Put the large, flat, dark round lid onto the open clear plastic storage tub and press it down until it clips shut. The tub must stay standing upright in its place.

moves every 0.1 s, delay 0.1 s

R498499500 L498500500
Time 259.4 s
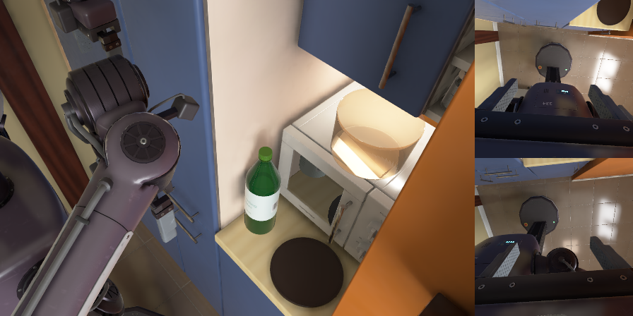C550 R466624329500600500565500424110e445598254 L444605388500600500566500425110e368583410

R497501502500503504500
R496502505499507509500e523503501
R495504508498511515500e534506501
R495505510497514520500
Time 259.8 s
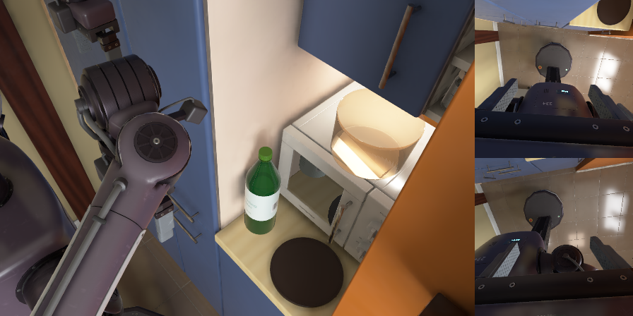C550 R465625332486599499557507418110e454600254 L443605388500600500566500425110e368583410

R495506510496515523500
R494506510496515525500
R494506509495515526500
R496506509494515527500
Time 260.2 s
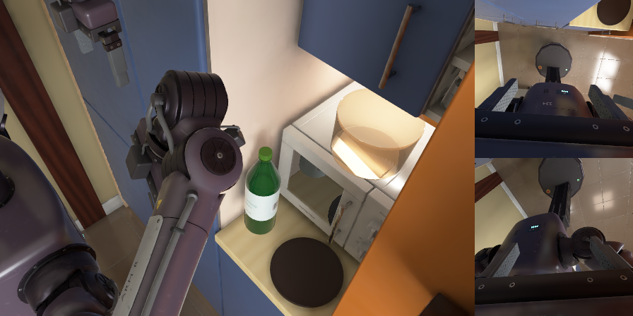C550 R464628336450586500531518407110e472608253 L444605388500600500566500425110e368583410

R499507510495515527500
R501507511495515527500
R502507512494515527500
R504509512494515526500
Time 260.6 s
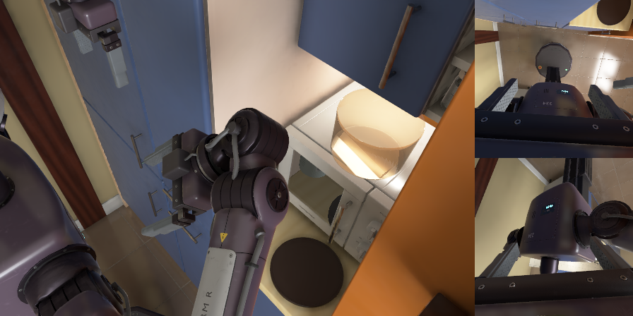C550 R465631341419558509500516401110e489627253 L444605388500600500566500425110e367583410

R506511513495515525500
R507512514495516525500 L497499500
R509514514495517525500
R512517516495517525500
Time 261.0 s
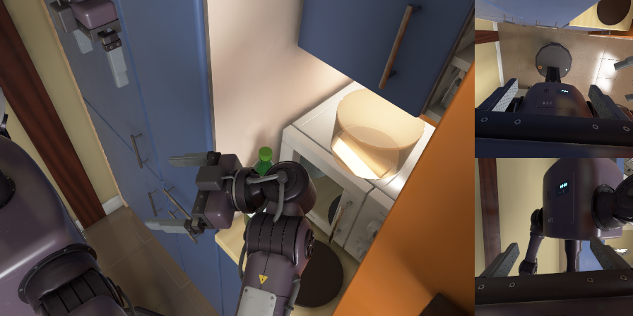C550 R470637347407524528472503404110e493650250 L444605388500600500566500425110e367583411

R513520517495518524500
R515522518494519523500e486548493
R517525518493520522500e480541491
R519528519493521522500
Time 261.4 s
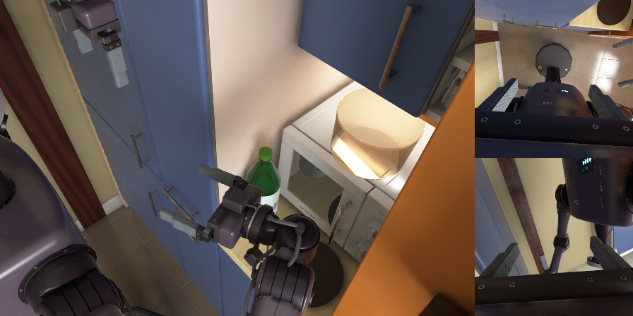C550 R478647355416494554448479417110e487671246 L444605388500600500566500425110e367584411

R520530518493522521500
R521532517492522519500
R523534517492522519500
R526536517491523519500
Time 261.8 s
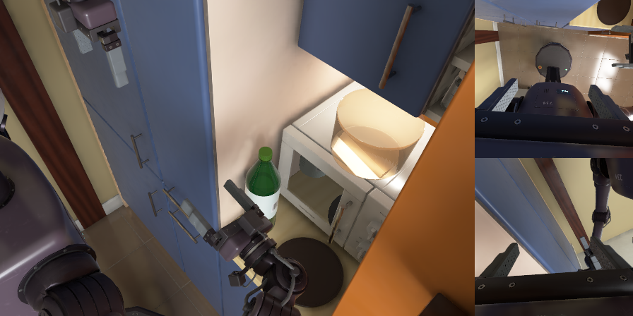C550 R488662363444478580435452441110e474686243 L444605388500600500566500425110e367583411

R528539515490524519500
R529540513490524518500
R531541511491523518500
R533542509490523518500
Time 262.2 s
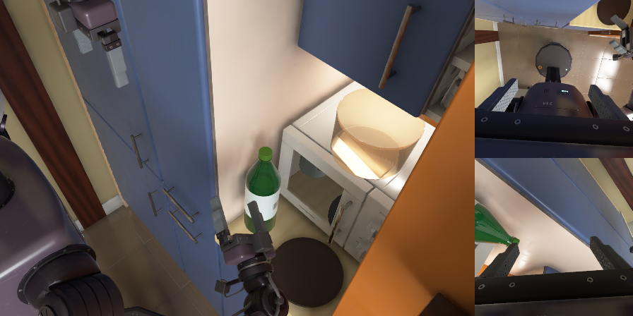C550 R502680369482480596438426473110e461694242 L444605388500600500566500425110e368583411

R535543507490523518500e484511502
R535545505491522519500
R535546503491522520500
R536547501491522520500
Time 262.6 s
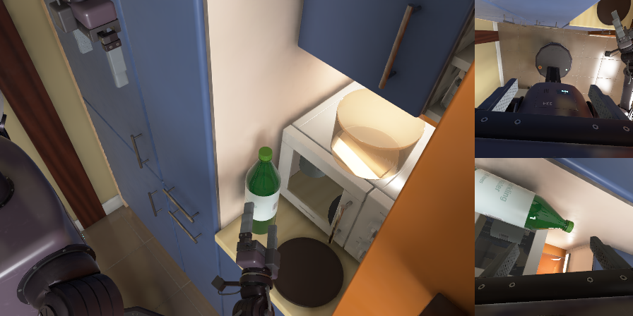C550 R518701371520495598459409503110e454700244 L444605388500600500566500425110e368583411

R536547499491522520500
R535547498492522521500
R533545496493521519500
R531542495494520518500
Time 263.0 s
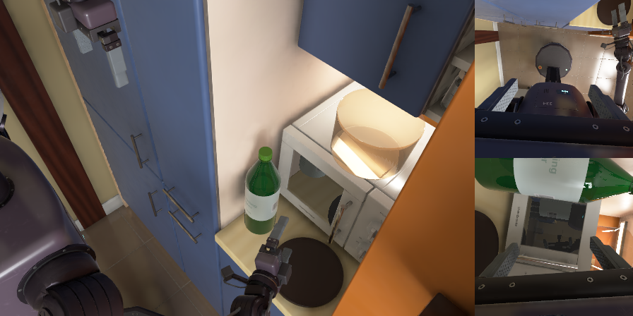C550 R534723370549517586494403523110e452708251 L444605388500600500566500425110e368583411

R527535494495518515500
R522529494496516512500
R519523494497514510500
R517519494497512509500
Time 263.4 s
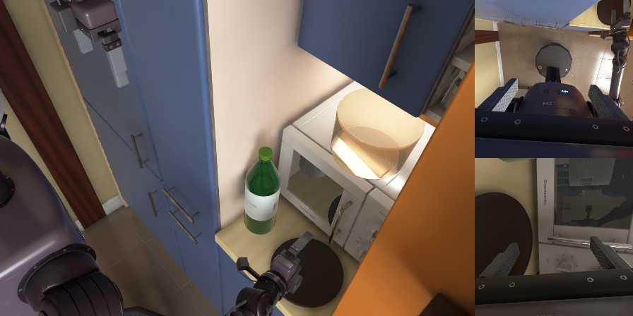C550 R545737367563533570520406526110e453715259 L444605388500600500566500425110e368583411

R511512495498508506500
hold
hold
R498499500
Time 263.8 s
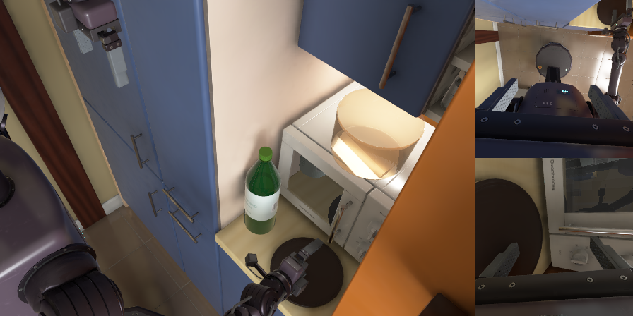C550 R548740366566538565527407526110e453716261 L444605388500600500566500425110e368583410

hold
hold
R498498500
hold
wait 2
